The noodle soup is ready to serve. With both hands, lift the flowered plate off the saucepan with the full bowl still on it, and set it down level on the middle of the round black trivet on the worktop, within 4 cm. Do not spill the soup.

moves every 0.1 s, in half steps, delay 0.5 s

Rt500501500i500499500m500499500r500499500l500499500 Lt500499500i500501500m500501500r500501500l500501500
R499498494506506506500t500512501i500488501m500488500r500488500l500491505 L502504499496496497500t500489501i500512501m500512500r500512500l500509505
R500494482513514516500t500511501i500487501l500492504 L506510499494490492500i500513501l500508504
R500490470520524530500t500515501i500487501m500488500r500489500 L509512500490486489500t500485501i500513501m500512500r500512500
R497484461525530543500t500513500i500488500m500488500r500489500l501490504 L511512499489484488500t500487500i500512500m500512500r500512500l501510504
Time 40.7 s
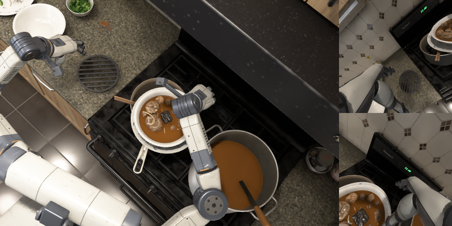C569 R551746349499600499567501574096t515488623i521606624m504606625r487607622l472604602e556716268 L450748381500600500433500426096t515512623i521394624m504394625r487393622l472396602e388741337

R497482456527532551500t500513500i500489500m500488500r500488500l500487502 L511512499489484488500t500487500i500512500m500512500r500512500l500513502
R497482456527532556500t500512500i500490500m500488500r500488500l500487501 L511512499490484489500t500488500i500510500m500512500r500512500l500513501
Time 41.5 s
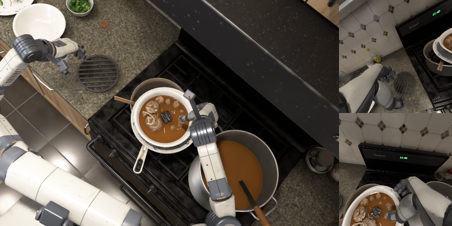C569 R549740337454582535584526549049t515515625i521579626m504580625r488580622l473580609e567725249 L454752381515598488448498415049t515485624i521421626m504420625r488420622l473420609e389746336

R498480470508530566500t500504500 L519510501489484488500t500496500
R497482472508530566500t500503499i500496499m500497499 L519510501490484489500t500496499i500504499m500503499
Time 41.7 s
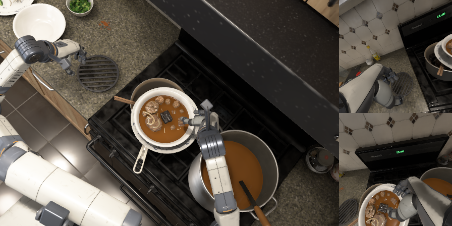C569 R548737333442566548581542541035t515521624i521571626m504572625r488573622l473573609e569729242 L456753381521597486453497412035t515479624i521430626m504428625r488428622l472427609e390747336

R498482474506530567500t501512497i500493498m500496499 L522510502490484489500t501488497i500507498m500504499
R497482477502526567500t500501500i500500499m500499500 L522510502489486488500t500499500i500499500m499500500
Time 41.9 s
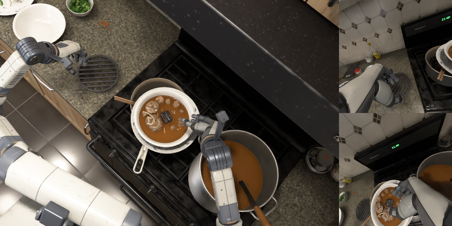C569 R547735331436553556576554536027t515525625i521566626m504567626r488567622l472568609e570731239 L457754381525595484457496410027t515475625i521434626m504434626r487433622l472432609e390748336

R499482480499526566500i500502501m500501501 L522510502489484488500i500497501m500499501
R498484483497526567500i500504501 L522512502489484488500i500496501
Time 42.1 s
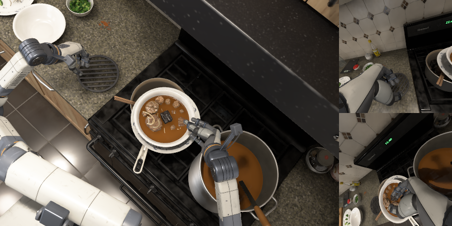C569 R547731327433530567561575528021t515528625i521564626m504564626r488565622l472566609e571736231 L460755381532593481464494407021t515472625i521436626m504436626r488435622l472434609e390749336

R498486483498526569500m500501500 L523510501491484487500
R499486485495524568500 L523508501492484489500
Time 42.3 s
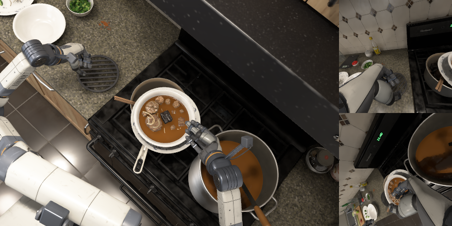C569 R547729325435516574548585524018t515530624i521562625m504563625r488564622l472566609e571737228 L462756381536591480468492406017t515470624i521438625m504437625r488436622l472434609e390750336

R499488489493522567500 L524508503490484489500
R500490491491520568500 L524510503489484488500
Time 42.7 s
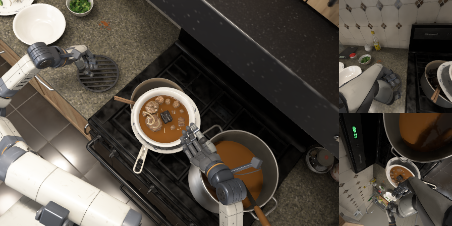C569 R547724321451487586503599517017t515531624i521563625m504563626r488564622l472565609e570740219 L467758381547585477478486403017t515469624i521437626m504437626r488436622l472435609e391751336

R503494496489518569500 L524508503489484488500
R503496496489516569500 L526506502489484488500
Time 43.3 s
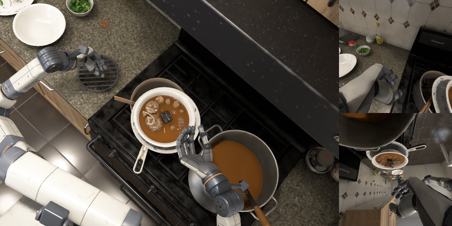C569 R549720318496476597430570515018t515531624i521563625m504563625r488564622l472565609e568742209 L477761382563574478495475403018t515470624i521437625m504437626r488436622l472435609e394753337

R504514503490514571500 L540504511482486505500
R504518503490514571500 L542504512482488505500
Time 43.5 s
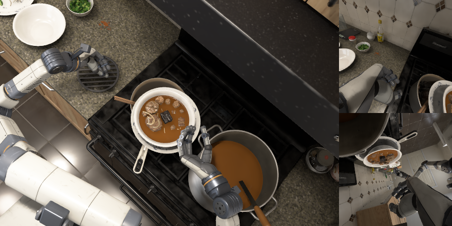C569 R550720318508481598415550517018t515531624i521563625m504563625r488564622l472565609e567742207 L480761383567571479500472404018t515470624i521437625m504437626r488436622l472435609e395754338

R504522503490514571500 L548502513483488507500
R505526504492514570500 L549502512483488507500
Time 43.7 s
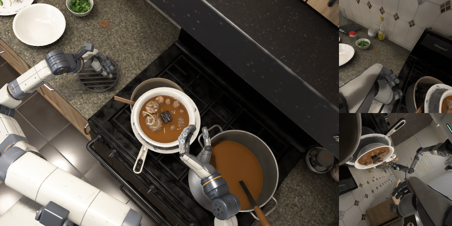C569 R550721318518490598406527520018t515531624i521563625m504563625r488564622l472565609e567742206 L484762383569569478504466406018t515470624i521437625m504437626r488436622l472435609e398754341

R504532503494514569500 L550502514482486505500
R503536501495516564500 L549502512482486505500
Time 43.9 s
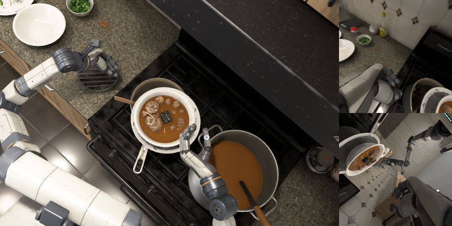C569 R551722318524498597403509524018t515531624i521563625m504563625r488564622l472565609e566742205 L487762384569569478508462408018t515470624i521437625m504437626r488436622l472435609e401753342

R500542500498516560500 L549502511483486507500
R500544500498518556500 L546504510483488507500
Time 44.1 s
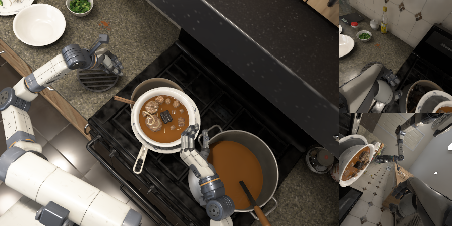C569 R551725318528509596406484529018t515531624i521563625m504563625r488564622l472565609e566741203 L491762385569569476513456411018t515470624i521437625m504437626r488436622l472435609e408754346

R497552499498518551500 L542504507484488504500
R496556497501520545500 L538504503484486504500
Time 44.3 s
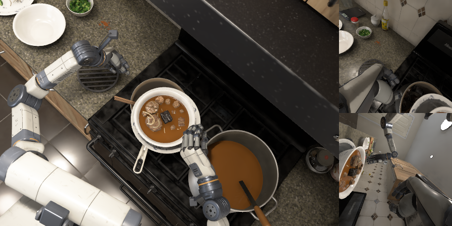C569 R552729319529520593415461535018t515531624i521563625m504563625r488564622l472565609e565741201 L497763387568569475519451415018t515470624i521437625m504437626r488436622l472435609e416755349

R490566494501520540500 L533504498483486507500
R489566492500520534500 L526506493483488507500
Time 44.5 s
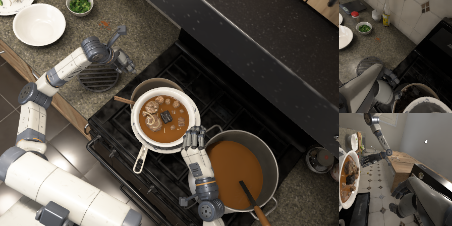C569 R552733319529529591429443541018t515531624i521563625m504563625r488564622l472565609e565740200 L503763388568568474524445420018t515470624i521437625m504437626r488436622l472435609e424754351

R485572490499522528500 L521510489488492504500
R484576486499522523500 L517514489496496500500
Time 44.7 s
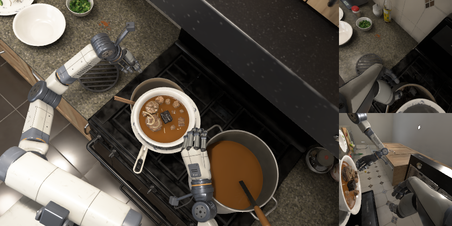C569 R552739319529537588446430547018t515531624i521563625m504563625r488564622l472565609e565739199 L508763389568568472529441425018t515470624i521437625m504437626r488436622l472435609e432753352

R482572487498522517500 L513520486
R482564487498520513500 L512528485
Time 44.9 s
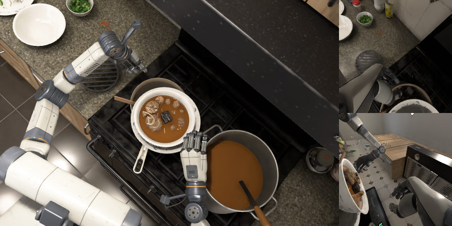C569 R551746318529542586462422550018t515531624i521563625m504563625r488564622l472565609e564741199 L512764390568567472534436431018t515470624i521437625m504437626r488436622l472435609e437751353

R483554489498518508500 L512532485
R485542490498514505500 L509534484
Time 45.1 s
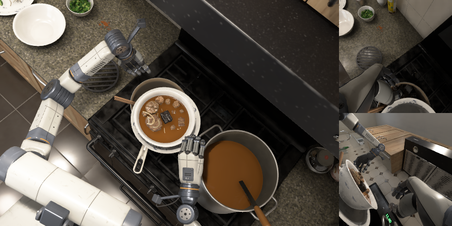C569 R550754317530546584477418553018t515531624i521563625m504563625r488564622l472565609e564745199 L514764389568567470538433436018t515470624i521437625m504437626r488436622l472435609e442750353

R489530492497510504500 L506528486
hold
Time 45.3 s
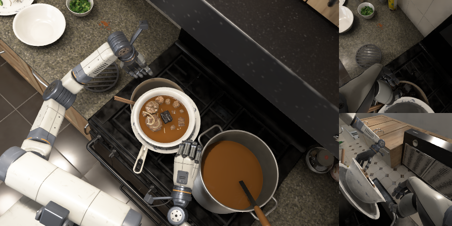C569 R548762315533549581488417555018t515531624i521563625m504563625r488564622l472565609e563749200 L516766388568567470539433437018t515470624i521437625m504437626r488436622l472435609e444750353

hold
hold
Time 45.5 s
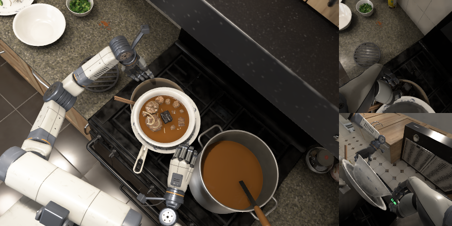C569 R546769313537551578496417556018t515531624i521563625m504563625r488564622l472565609e561754201 L517769386568567470539433437018t515470624i521437625m504437626r488436622l472435609e444752352

R498508501 L507504483
R496516502 L514508466
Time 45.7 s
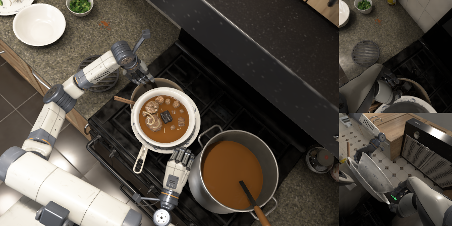C569 R545773312540552575500418557018t515531624i521563625m504563625r488564622l472565609e560759202 L518773384568567470539432437018t515470624i521437625m504437626r488436622l472435609e443755351

R498518513 L519512463
R500514525 L518516470
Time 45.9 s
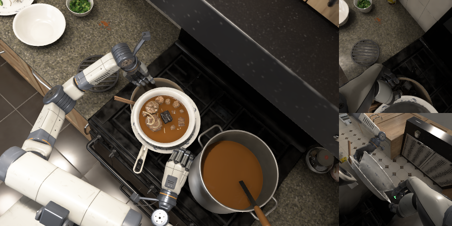C569 R545774312541553575501418557018t515531624i521563625m504563625r488564622l472565609e559760203 L519774383568567470539433437018t515470624i521437625m504437626r488436622l472435609e443756351

R500514530 L516516475
R498512526 L515514481
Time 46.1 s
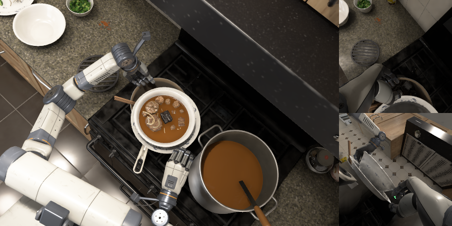C569 R544774312541553575501418557018t515531624i521563625m504563625r488564622l472565609e559760203 L519774382568567470539432437018t515470624i521437625m504437626r488436622l472435609e443756350

R499506514 L510512488m500499500
L503504496
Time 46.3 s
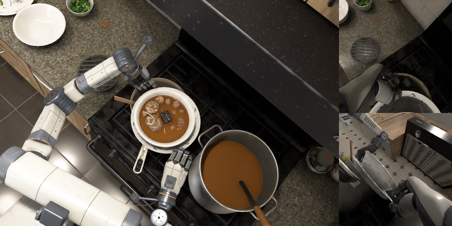C569 R544776313541553575501418557018t515531624i521563625m504563625r488564622l472565609e559762204 L521775378568567471539433437018t515470624i521437625m504437626r488437622l472435609e444758350

hold
Rt500505500i500495500m500495500r500494500l500495500 Lt500495500i500505500m500506500r500505500l500505500
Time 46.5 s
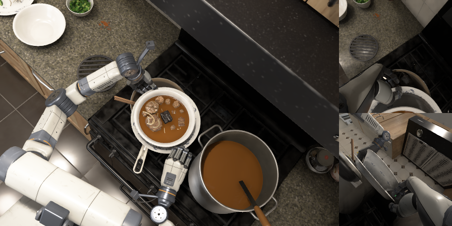C569 R544778316541553575501418557018t515531624i521563625m504563625r488564622l472565609e558764207 L523776375568567471539433437017t515470624i521437625m504437626r488437622l472435609e445759349

hold
Rt500505500i500495500m500495500r500494500l500495500 Lt500495500i500506500m500506500r500505500l500505500
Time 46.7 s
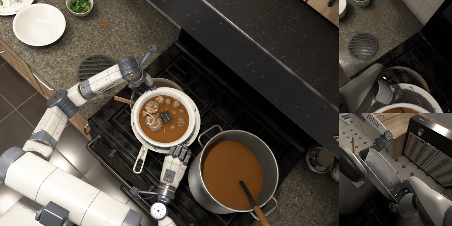C569 R544779318541553575501418557018t515531624i521563625m504563625r488564622l472565609e558765208 L524778374568567471539433437017t515470624i521437625m504437626r488437622l472435609e445760348

Rt500505500i500495500m500495500r500494500l500495500 Li500506500m500506500r500506500l500505500
R500500500t500505500i500495500m500495500r500494500l500495500 Lt500500499i500506500m500506500r500505500l500505500
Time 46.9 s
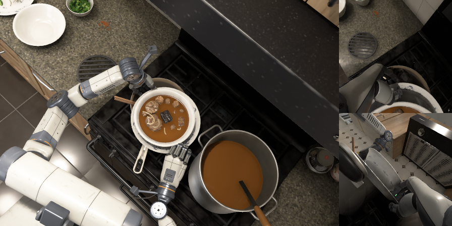C569 R544779318541553575501418557017t515531624i521563625m504562625r488564622l472565609e558766209 L524778374568567470539433437018t515470624i521437625m504437626r488437622l472435609e445760348

R500502500t500505500i500495500m500500499r500494500l500495500 Lt500501500i500506500m500506500r500506500l500505500
R500502500t500505500i500500499l500495500 Lt500494499i500503499m500501499r500506500l500506500
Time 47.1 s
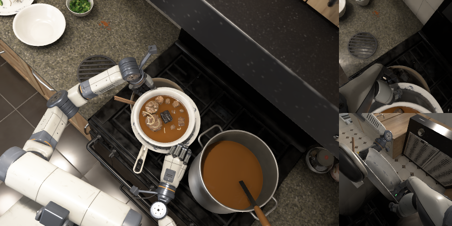C569 R544779318541553575501418557013t515532625i521561625m504560625r487561622l472563609e558766209 L524778374568567470539432437013t515468624i521439626m504439626r487439622l472437609e445760348

R500498500t500506498i500495498m500496499r500496500l500495500 L500494500502500499500t502481494i499508496m500502497e496494505
R500490500499500503500t502520491i499487495m501492498e508490502 L500488500503500496500t504468486i499514492m500505495
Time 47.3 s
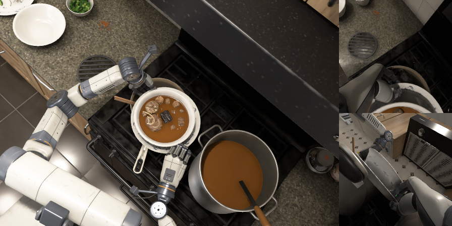C569 R544779318541553575501418557008t515535624i521558625m504558625r488558622l472560609e558766209 L524778374568567470539432437008t515466625i521442626m504443626r488442622l472440609e445760348

R500482500t504530484i498480492m501489496 L500484500502500492500t505463481i498519490m500508495r501508496
R499478498501500502500t504534481 L499480503502500492500t504467482i498521489m501510495r502510495l501503499
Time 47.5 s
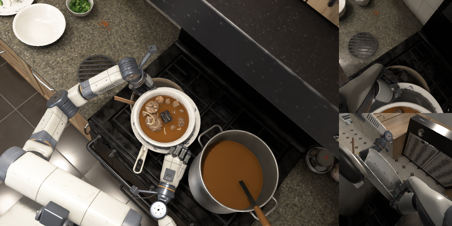C569 R544779318541552575500418557002t515539625i521556626m504556626r487553622l472556609e558766209 L524778374568567470539432437004t515467624i521447626m504448626r487446622l472444609e445760348

Rt505537478i498482491m500491495 L496480502i497522489m501511495r502511495
hold
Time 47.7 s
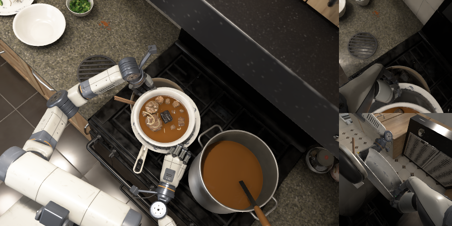C569 R544779318541553575501418557002t515540625i521557626m504557625r487551622l472554609e558766209 L524778374568567470539432437002t515465625i521447626m504448625r487449622l472447609e445760348

R498490496t505536479i498482491m500490495 L498490501r502509495
R498492496 L499490503r502510495
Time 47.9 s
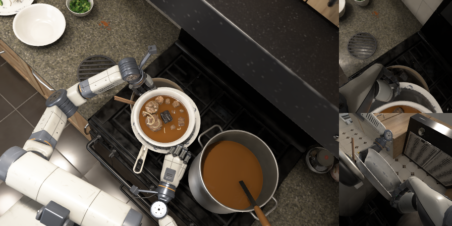C569 R544778319540554574502419558000t516540625i521553625m504554625r487549622l472551609e559765209 L524777373569566470538432437000t516461623i522446625m504447624r487447623l472448610e444760349

hold
hold
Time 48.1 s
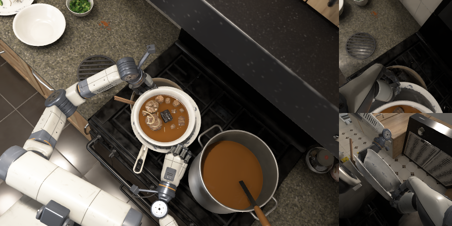C569 R544776319539554575502418558000t516540624i521553625m504554625r487549622l472551609e559764209 L524775373571564471535432436000t516460623i521446625m504448624r487449622l472449609e443760349

hold
hold
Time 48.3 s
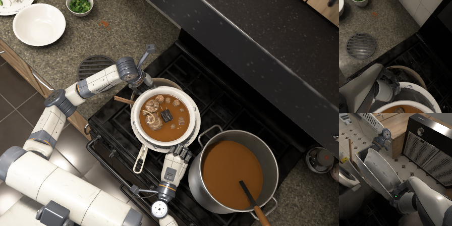C569 R544776319539554575502418558000t517540624i524553625m504554625r487549622l472551609e559764209 L524775373571565471535432436000t515460623i520446625m504448625r486449622l472450609e443760349

hold
R499490498 L496488502501498497500
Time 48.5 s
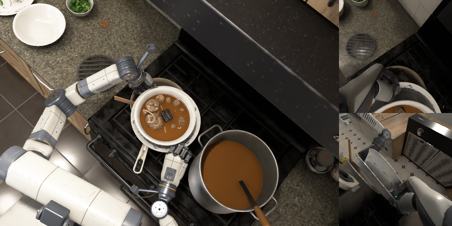C569 R544776319539553575502418557000t516540624i522553625m503554625r487549622l472551609e559764209 L524775374571564471535432436000t515460623i520447625m503448624r486449622l472450609e443760349

R496482500 L493482504502498495500t504468483l499500500
R492474502499500498500 L489474506501496493500
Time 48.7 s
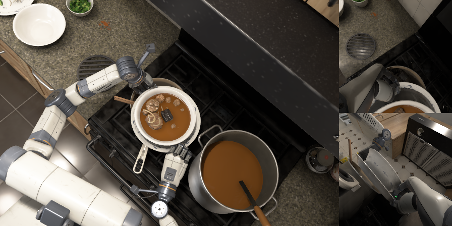C569 R544776319539553575502418557000t516540624i522553625m503554625r487549622l472551609e559764209 L524775374571564471535432436000t515460623i520447625m503448624r486450622l472450609e444760349

R490468503 L488468507502496495500l501501500
R487462505502498499500t503536479m502490494 L484462508503496494500
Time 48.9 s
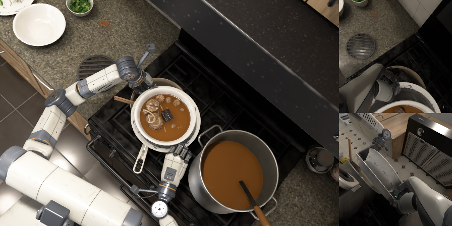C569 R544776319539553575502418558000t516540624i522553625m503554625r487549622l472551609e559764209 L524775374571564471535432436000t515460623i520447625m503448624r486450622l472450609e444760349

R486460507 L481456510
R481462510499498498500 L477458512500496496500
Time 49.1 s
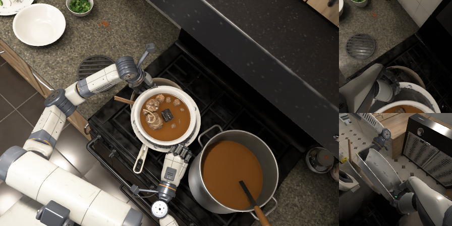C569 R544775319539554575502418558000t516540624i522553625m503554625r487549622l472551609e559764209 L524774374571564471534432435000t515460623i520447625m503449624r486450622l472450609e443760349

R477462512 L473460514
R472470515500496500500 L465468516500496500500
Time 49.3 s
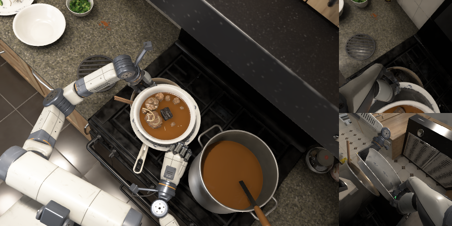C569 R543772319540553575501418558000t516540624i522553625m503554625r487549622l472551609e560764210 L523771374573562472533431435000t515460623i520447625m503449624r486450622l471450609e442759349

R467476520e504504541 L459472517502494499500t503468483r503510495l499500500e464480512
R462480522498496501500 L449478520500492500500e448478509
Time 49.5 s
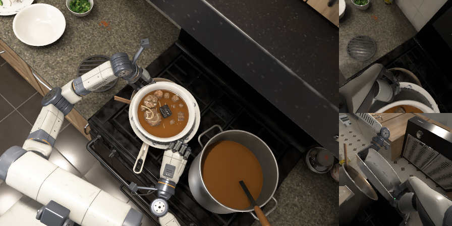C569 R542768320539553575500418557000t516540624i522553625m503554625r487549622l472551609e560763212 L522768375575561473532432435000t515460623i520446625m503449624r486450622l473451609e441759350

R452480525498492501500 L440480523500490500500e446482506
R448482525500492500500 L433480522500490500500e444488500
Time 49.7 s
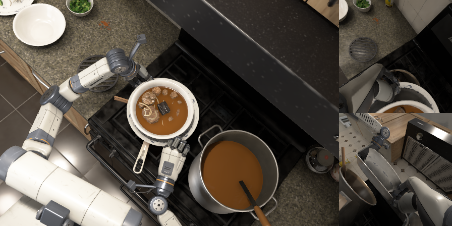C569 R540765322539553575499418557000t516540624i522553625m504554624r487549622l472551609e561763215 L519764377575560473532431435000t515460623i520447625m503449624r486450622l473451609e440757350

R444486527501492502500 L427482520500490500500e431480498
R440488527501492502500 L424486522500490500500e426478494
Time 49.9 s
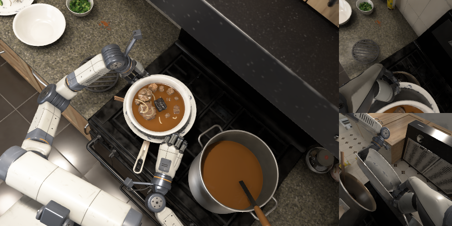C569 R536761325538552576498418557000t516540624i522553625m504554624r487549622l472551609e561764221 L514760379576560475533431435000t515460623i520446625m503449624r486450622l472451609e436754352

R438492528498490501500t502535480 L422490523500490500500
R442496526498492501500 L425492521499490498500
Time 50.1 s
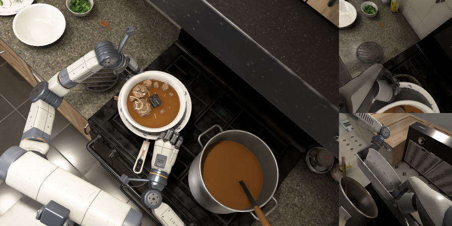C569 R532760327537553577497418557000t516540624i522553625m504554624r487549622l472551609e561765224 L510759381576560477534431436000t515460623i520446625m503449624r486450622l472451609e433753352

R442496526500492500500 L424496520500490500500
R441496525500492500500 L426496519500492500500
